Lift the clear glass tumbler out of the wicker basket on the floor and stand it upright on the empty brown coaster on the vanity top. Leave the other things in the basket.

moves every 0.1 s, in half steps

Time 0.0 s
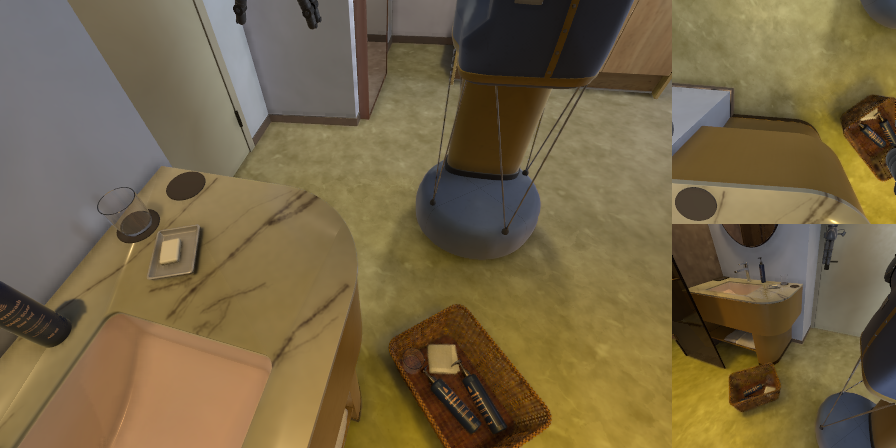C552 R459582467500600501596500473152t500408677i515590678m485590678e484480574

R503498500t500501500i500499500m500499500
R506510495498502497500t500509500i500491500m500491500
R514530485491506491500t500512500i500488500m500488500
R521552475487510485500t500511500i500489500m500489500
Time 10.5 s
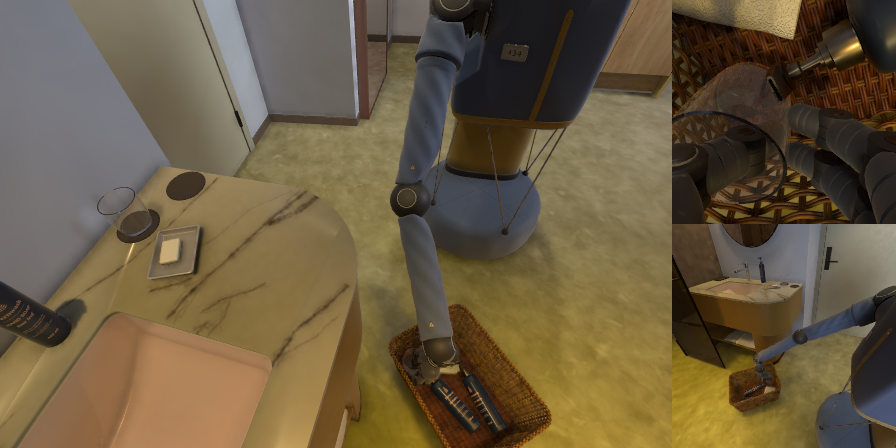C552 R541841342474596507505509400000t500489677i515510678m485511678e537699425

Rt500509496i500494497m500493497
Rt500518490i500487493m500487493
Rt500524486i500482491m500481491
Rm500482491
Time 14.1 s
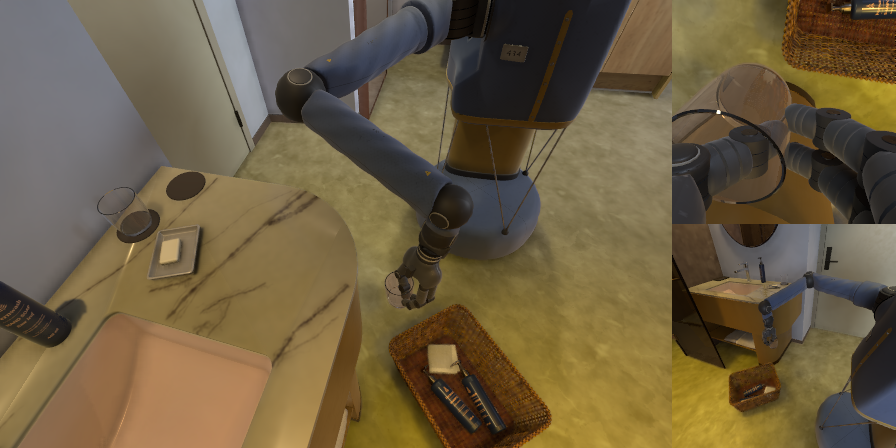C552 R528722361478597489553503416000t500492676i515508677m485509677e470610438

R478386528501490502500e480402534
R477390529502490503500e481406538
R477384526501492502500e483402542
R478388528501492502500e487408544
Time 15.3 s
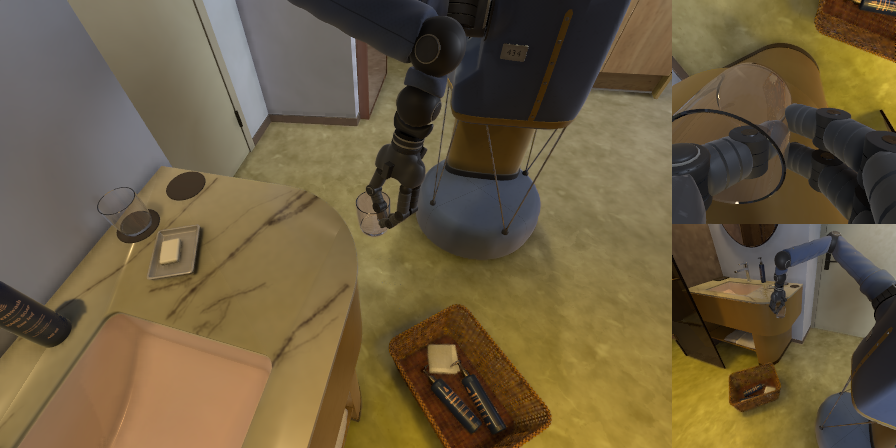C552 R513655378477596483568503427000t500492676i515508677m485509677e462553472

R467390529500490503500e503436572
R460394529500490503500e500440579
R452400530500488503500e498450583
R445404530501488504500e497458584
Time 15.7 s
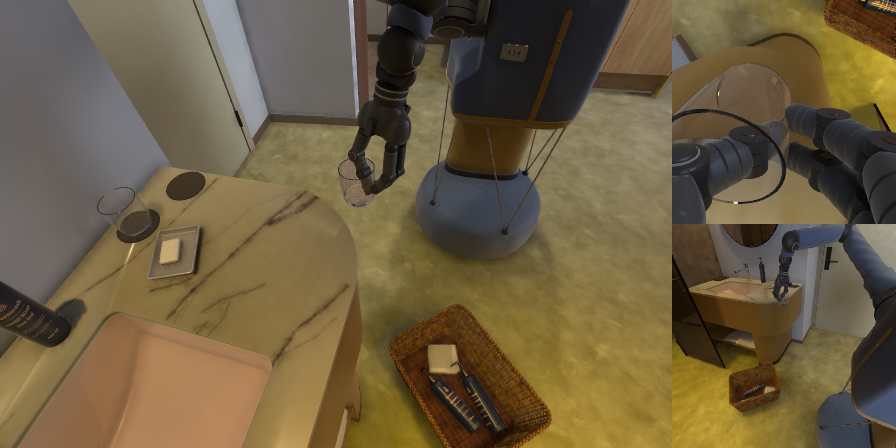C552 R504633384477595480574504433000t500492676i515508677m485509677e462541489

R433414531501488504500e494468584
R423422531501488504500e493476582
R414434528500492503500e491484576
R406446526501494502500e492492567
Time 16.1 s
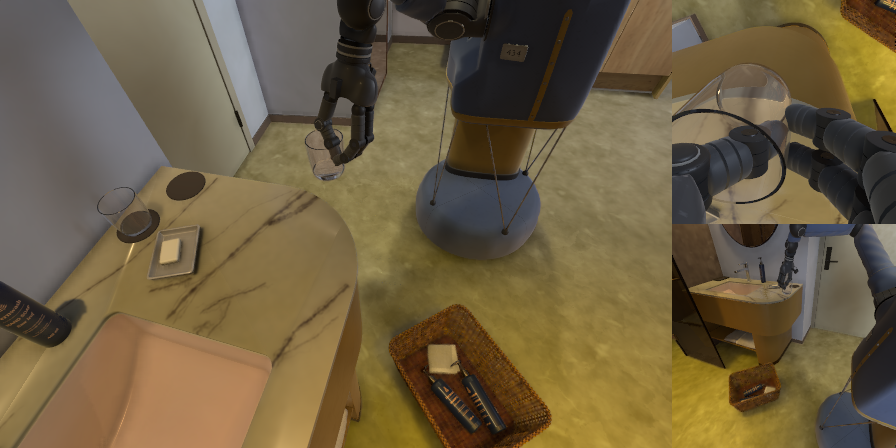C552 R488618391478595478579504439000t500492676i515508677m485509677e461535507

R398460522502494503500e489500557
R394472520504494502500e488508548
R392486519504496502500e485516541
R391496517502496503500e482524533
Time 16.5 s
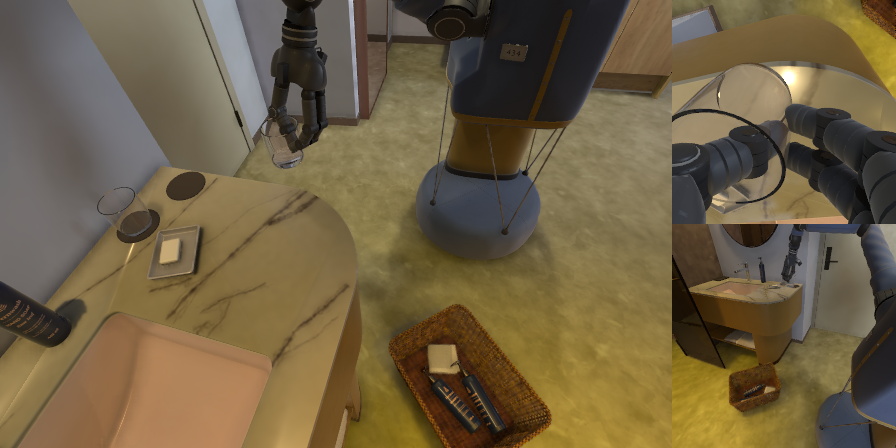C552 R469612394479596479582505443000t500492676i515508677m485509677e459536518

R392506514502494503500e479528525
R391512513e478532521
R392518511502496503500e478536514
R392522511502496503500e477538509
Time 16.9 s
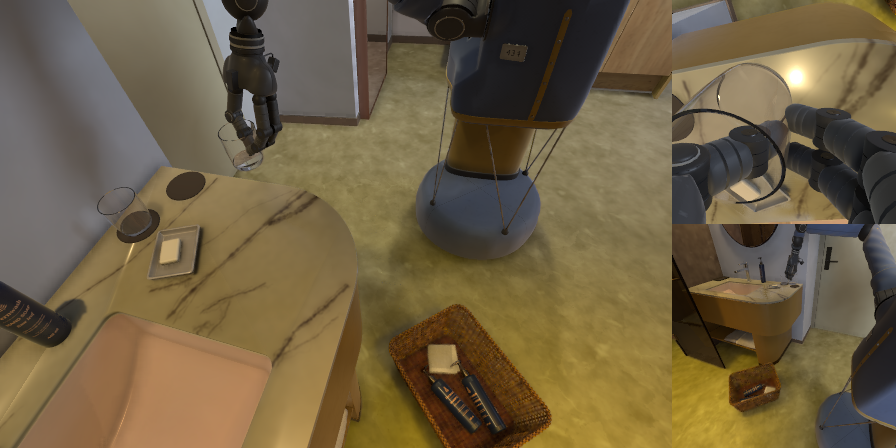C552 R443615398480596480584506446000t500492676i515508677m485509677e455542523

R393522509502496503500e479536505
R393522509502496503500e483532500
R394522510502494503500e486528498
R398522509
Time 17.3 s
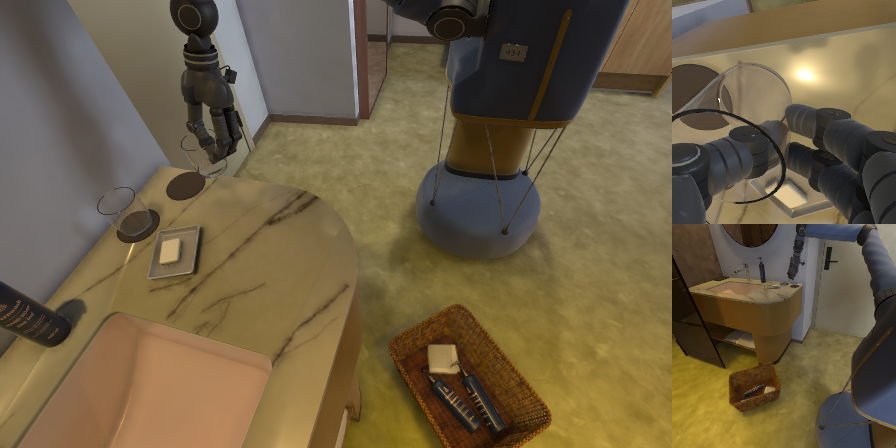C552 R420621400481596481586507450000t500492676i515508677m485509677e451548524

R410518508500496503500
R426514507502496503500
R445510505
R462504503
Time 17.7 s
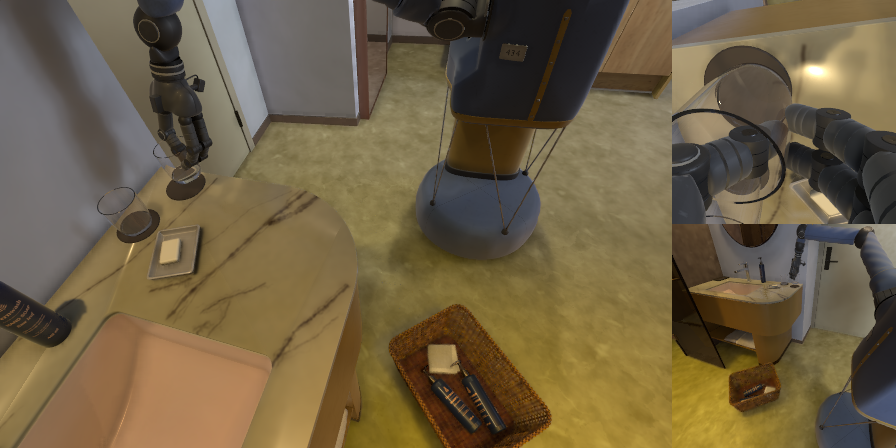C552 R403625402482597481588507453000t500492676i515508677m485509677e450551522

R482500503
hold
R503496500
hold
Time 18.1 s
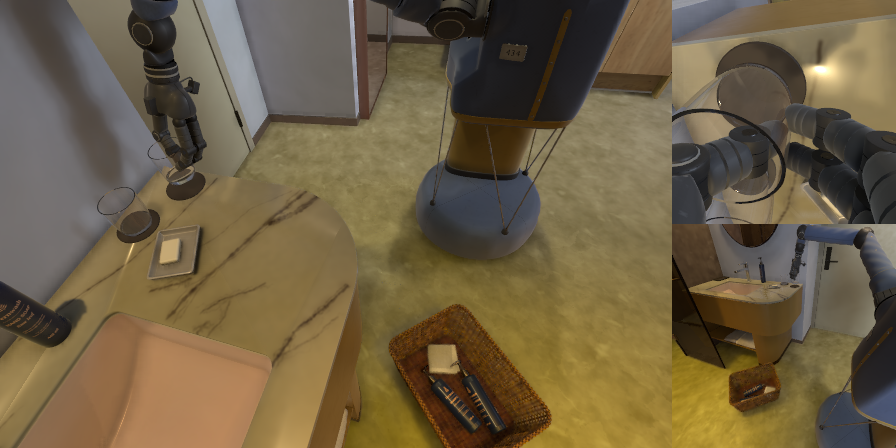C552 R401625402481596481588508452000t500492676i515508677m485509677e449552522

hold
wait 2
R506494501
hold
hold
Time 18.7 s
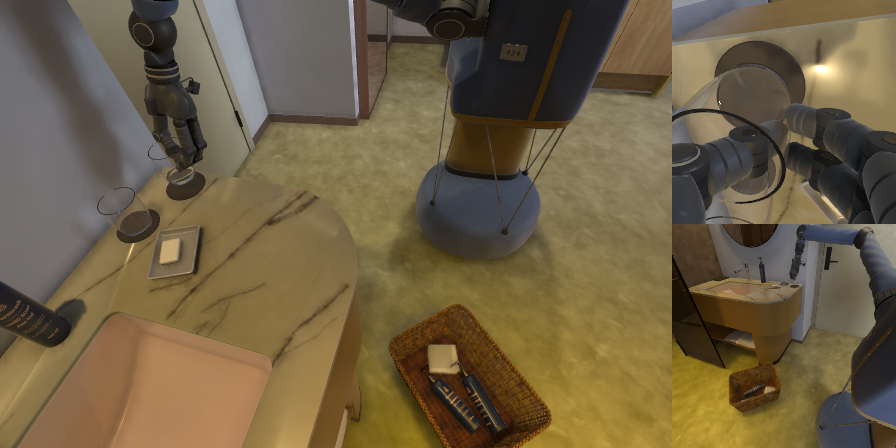C552 R401625402481596481587508452000t500492676i515508677m485509677e449552522

hold
R503498500
R503502500501500502500
R504504502502500503500
R506506501504500505500
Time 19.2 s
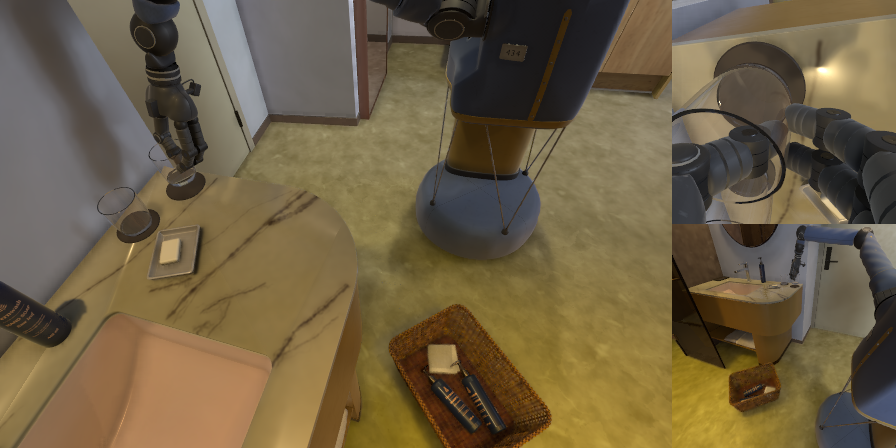C552 R401627402480596482587509452000t500492676i515508677m485509677e449552521

R504506499
R504506499502500503500
R503504500
R504504502
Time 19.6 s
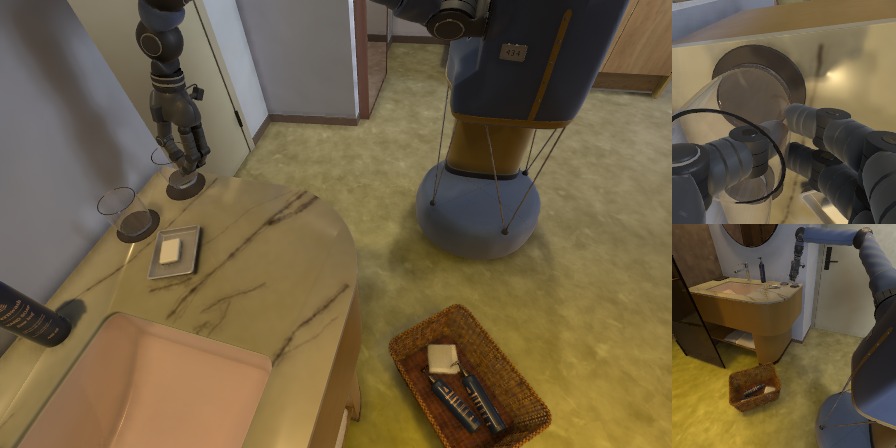C552 R401629401478596484587512453000t500492676i515508677m485509677e449552520

R502504503
R501506502
R503506500t500522488i500482491
R503506500
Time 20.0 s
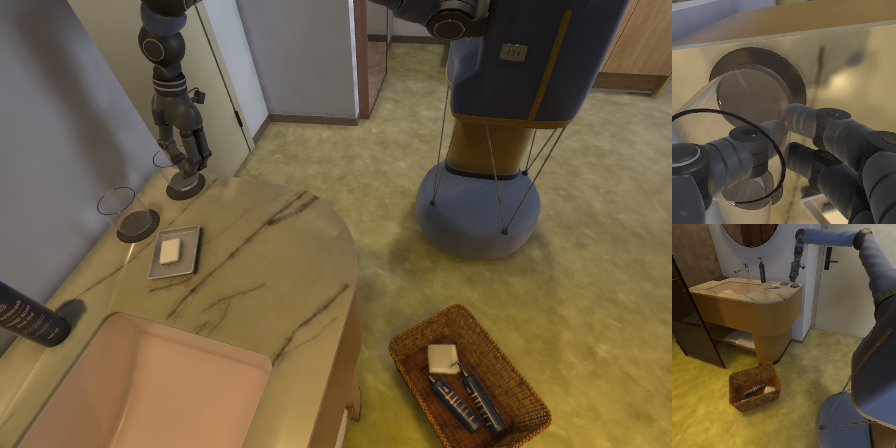C552 R401631401478596484587512453000t500492676i515508677m485509677e449554520

R504506502
R504506502
R503506500
R501494502
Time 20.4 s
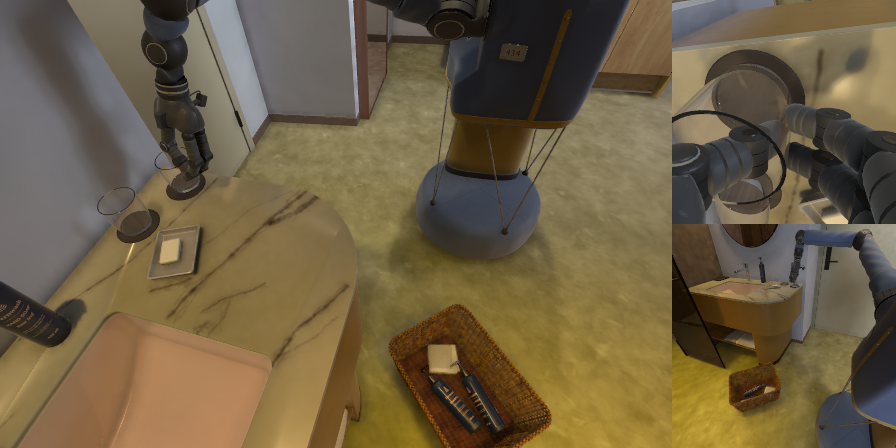C552 R401633401478596483587512453000t500492676i515508677m485509677e448555520

R501494502
hold
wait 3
R504496502t500517492i500486494m500486494
Rt500506497i500495498m500495498
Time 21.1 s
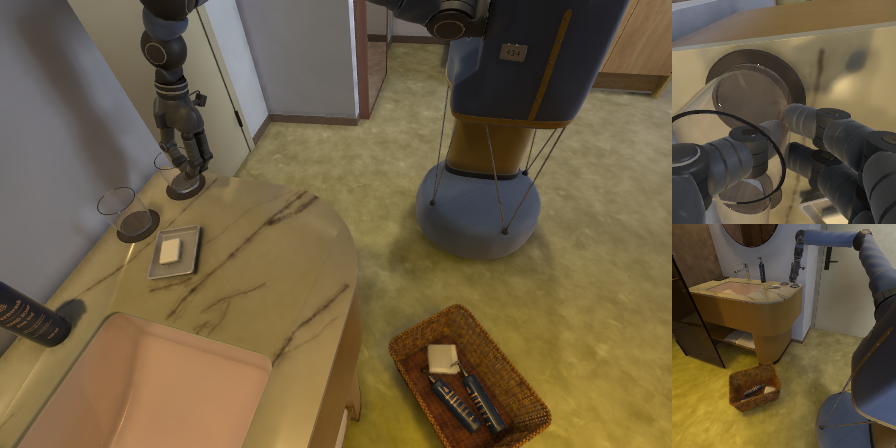C552 R401633401478596484587512453000t500492676i515508677m485509677e448555520

Rt500499500i500501500m500501500
Rt500498500i500502500m500502500
Rt500497500i500503500m500503500
Rt500497500i500504500m500504500
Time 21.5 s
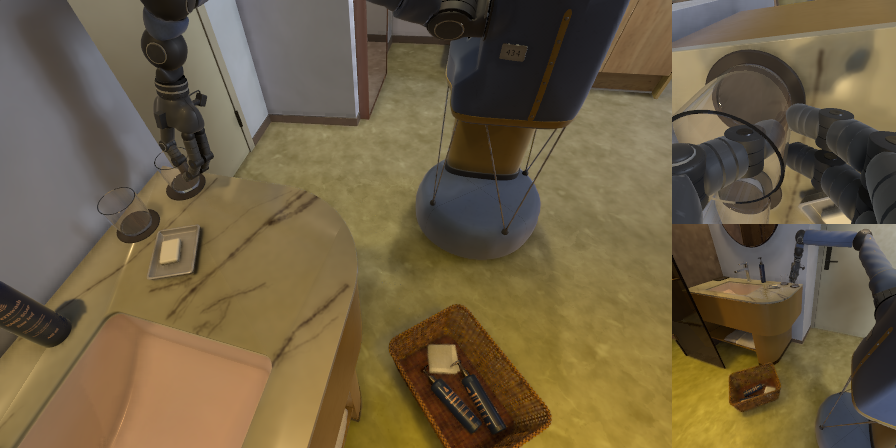C552 R401633401478596484587512453000t500488676i515511677m485511678e448554520

Rt500486500i500513500m500512500
Rt500479500i500520500m500520500
Rt500477500i500522500m500522500
hold
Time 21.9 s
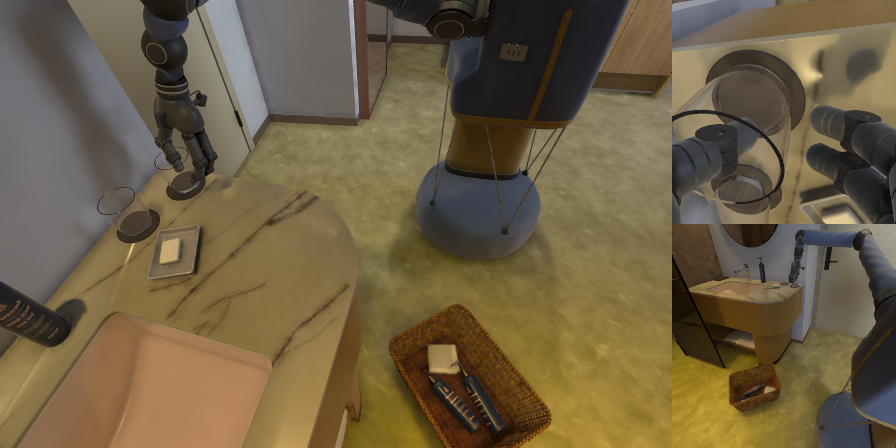C552 R401633401478596484587512453035t500470676i515527677m485528678e448555520

hold
hold
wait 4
R503494500
R503482500
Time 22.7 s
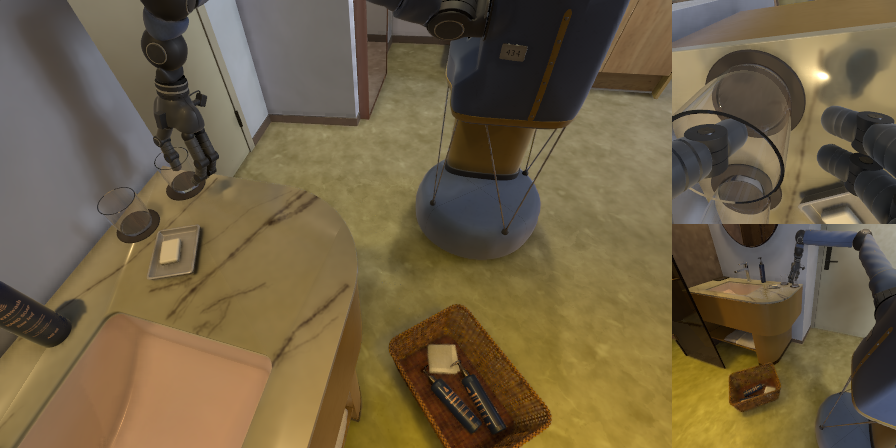C552 R401633401478596484587512453051t500462676i515536677m485536678e448554520

R503466500
R503448500
R504434505
R509432506e514474495
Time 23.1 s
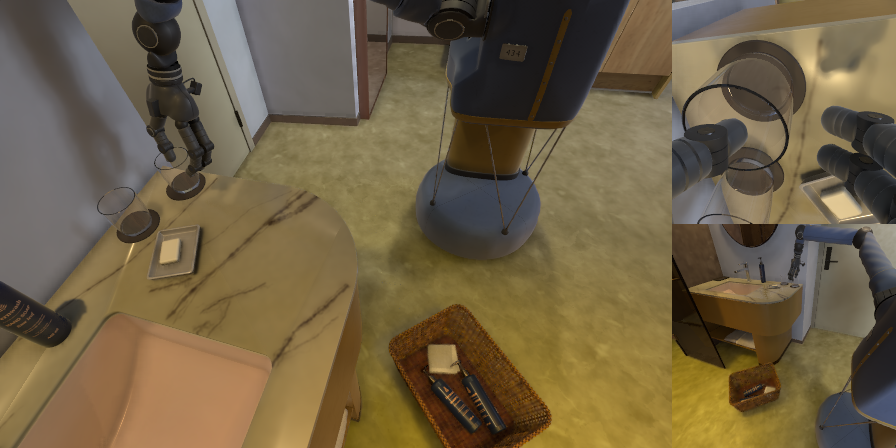C552 R401625401478596484587512453051t500462676i515536677m485536678e450551520

R511456505e510482497
R507482503e503496498
Re499504496
hold
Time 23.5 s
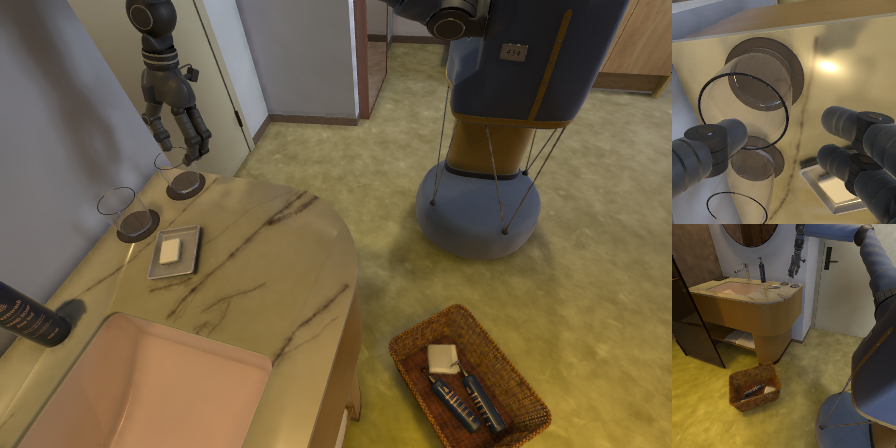C552 R402618402478596483587512453051t500462676i515536677m485536678e452548520

hold
hold
hold
R507482503494500502500
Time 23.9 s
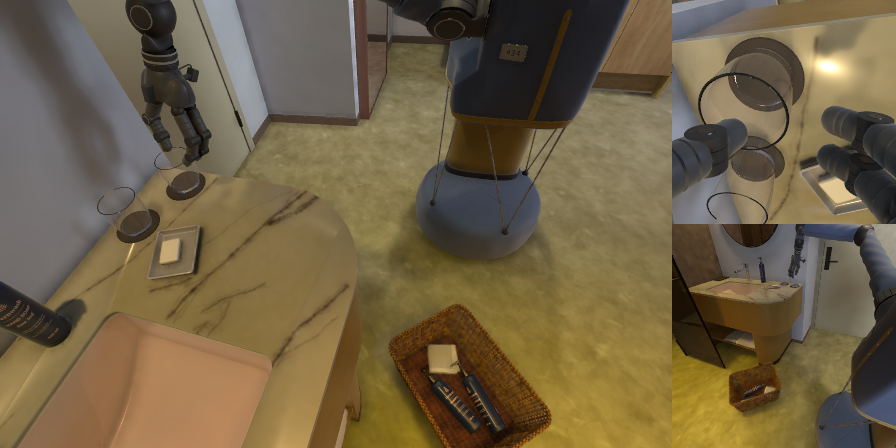C552 R403618402478596484587512453051t500462676i515536677m485536678e452548520

R515468504488500504500
R530452508482500506500
R546446509477500506500
R559448509477498506500
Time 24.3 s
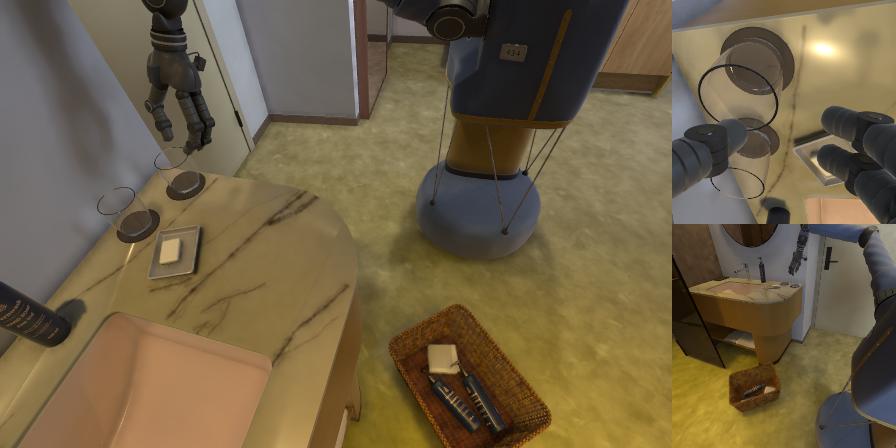C552 R408610402474593472587510451051t500462676i515536677m485536678e449552530

R564454510479498505500
R559464509482500503500
R547472508487500502500
R527484503
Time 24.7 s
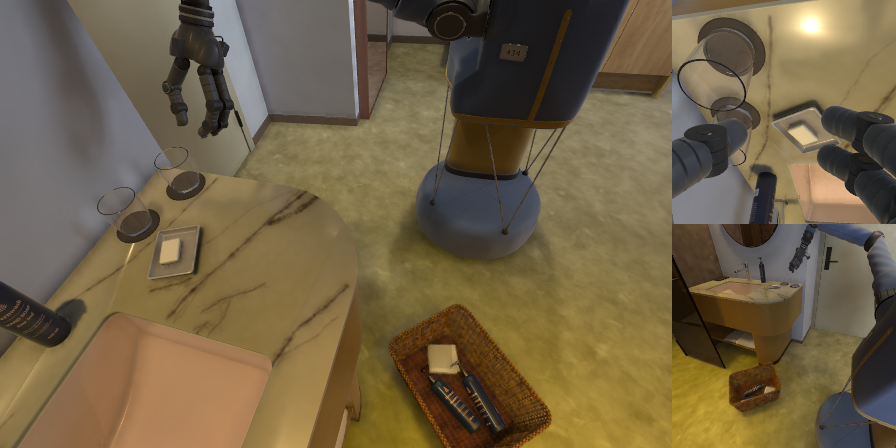C552 R418603404471588461587507450051t500462676i515536677m485536678e447558540

R511492502
hold
hold
hold
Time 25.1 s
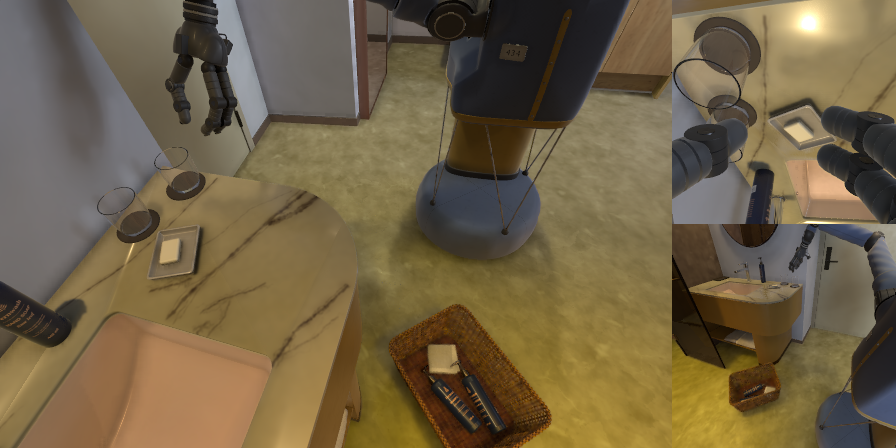C552 R420602404471587460587506451051t500462676i515536677m485536678e447558541

hold
hold
hold
hold
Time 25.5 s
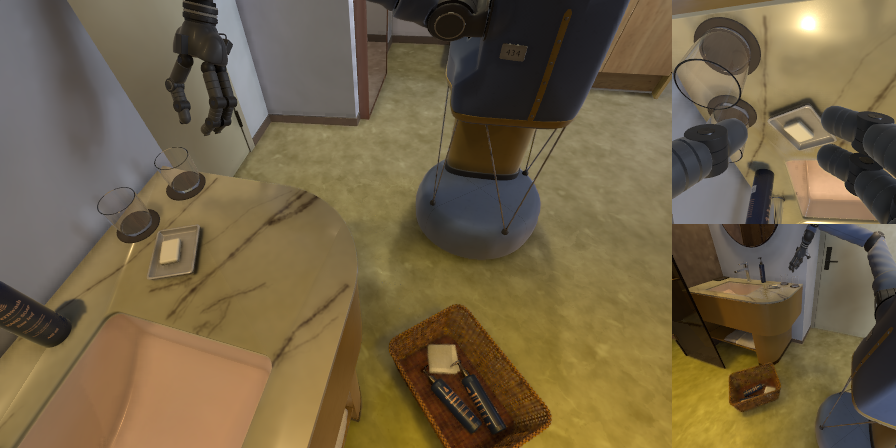C552 R420602404471587460587506451051t500462676i515536677m485536678e447558541

hold
hold
hold
hold
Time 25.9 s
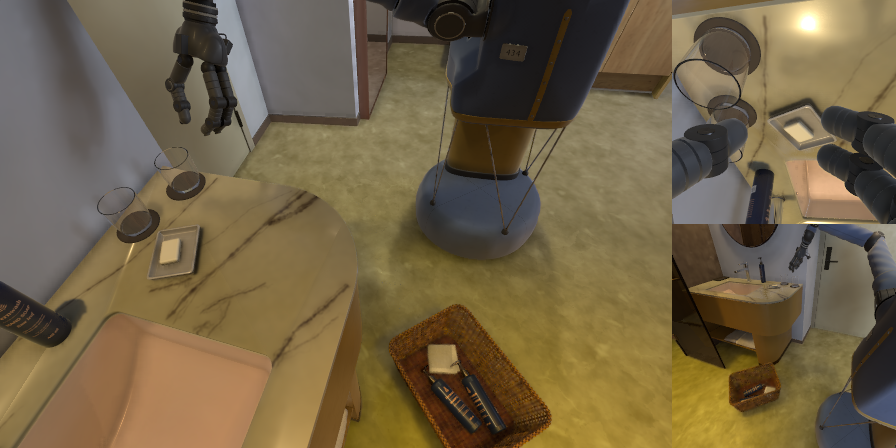C552 R420602404471587460587506451051t500462676i515536677m485536678e447558541

done
